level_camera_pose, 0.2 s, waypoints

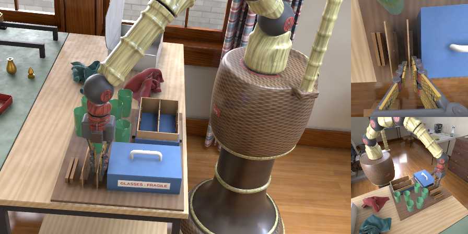R -142 893 989, 0 100 0, 100 0 0, 12. Camera 1729, 6 57 82, 99 -11 0
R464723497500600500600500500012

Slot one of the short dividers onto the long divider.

R465723497500600500600500500000
